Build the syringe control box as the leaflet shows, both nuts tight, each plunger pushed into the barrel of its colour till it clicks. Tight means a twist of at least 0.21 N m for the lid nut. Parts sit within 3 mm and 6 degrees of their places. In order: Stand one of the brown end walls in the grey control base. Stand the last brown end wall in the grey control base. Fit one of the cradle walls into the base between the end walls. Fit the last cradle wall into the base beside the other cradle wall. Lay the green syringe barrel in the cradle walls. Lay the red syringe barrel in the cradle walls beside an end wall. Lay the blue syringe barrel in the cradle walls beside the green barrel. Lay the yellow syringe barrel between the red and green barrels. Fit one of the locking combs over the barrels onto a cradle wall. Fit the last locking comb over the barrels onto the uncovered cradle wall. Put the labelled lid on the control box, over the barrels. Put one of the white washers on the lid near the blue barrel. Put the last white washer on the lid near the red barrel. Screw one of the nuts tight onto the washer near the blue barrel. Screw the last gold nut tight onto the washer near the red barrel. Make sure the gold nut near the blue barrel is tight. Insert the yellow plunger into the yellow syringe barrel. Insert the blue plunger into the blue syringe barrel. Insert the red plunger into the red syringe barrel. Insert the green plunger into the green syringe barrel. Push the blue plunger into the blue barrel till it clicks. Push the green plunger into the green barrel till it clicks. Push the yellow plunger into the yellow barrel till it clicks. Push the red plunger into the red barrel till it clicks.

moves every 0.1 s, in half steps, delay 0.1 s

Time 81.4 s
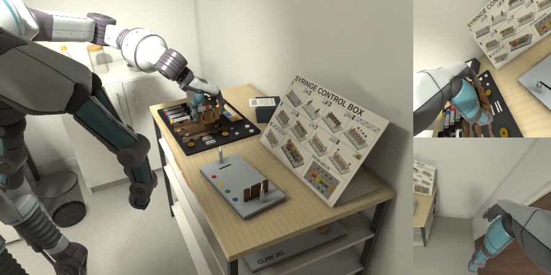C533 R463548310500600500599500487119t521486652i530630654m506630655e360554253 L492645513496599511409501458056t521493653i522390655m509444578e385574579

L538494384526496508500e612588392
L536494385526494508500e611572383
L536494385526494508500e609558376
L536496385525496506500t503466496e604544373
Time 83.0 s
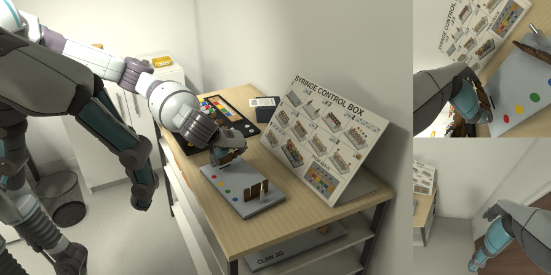C533 R464548310500600501599500487119t521486652i530630654m506630655e360553253 L506664469484589542412506453056t522493653i522389655m509444578e425607527

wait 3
L500500500
hold
hold
L501512502
L499522503499502498500
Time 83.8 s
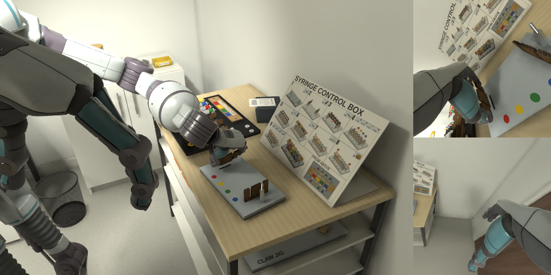C533 R464548310500600501599500487119t521486652i530630654m506630655e360553253 L506664469484589542412506453056t522493653i522389655m509444578e425607527

L498522501
L498512501
L497506499
L497506497
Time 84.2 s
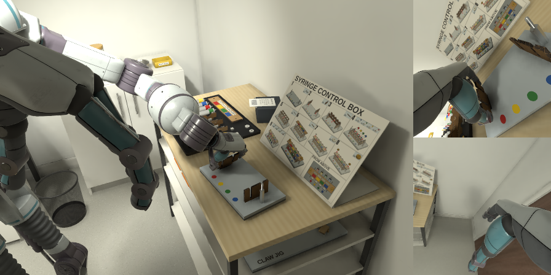C533 R464548310500600501599500487119t521486652i530630654m506630655e360553253 L506667469485589542412507454056t522493653i522389655m509444578e423608528

hold
L499502498499498503500
L500502500496496508500
L503502501492494509500
